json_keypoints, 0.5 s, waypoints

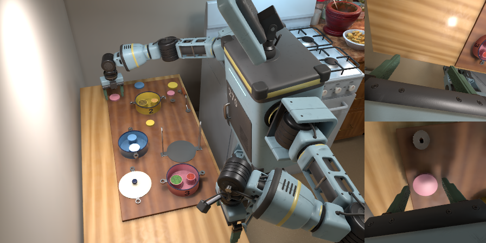R 554 -526 31, 1 0 -100, -99 -15 -1, 74. L 277 420 266, -1 0 -100, 0 -100 0, 110. Base. Camera 514 839 1097, -17 -70 -69, -97 23 0
{"right": {"points": [552.8, -525.4, 150.8, 600.4, -518.5, 31.3, 508.0, -532.9, 30.3]}, "left": {"points": [278.4, 419.8, 385.5, 277.0, 355.2, 265.3, 277.5, 485.2, 265.7]}, "base": [0.0, 0.0, 0.000]}

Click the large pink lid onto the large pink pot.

{"right": {"points": [553.0, -525.5, 143.7, 587.5, -520.8, 24.1, 521.7, -531.0, 23.3]}, "left": {"points": [277.0, 420.2, 385.4, 277.0, 355.0, 265.5, 277.4, 485.0, 265.3]}, "base": [0.3, -0.1, 0.000]}
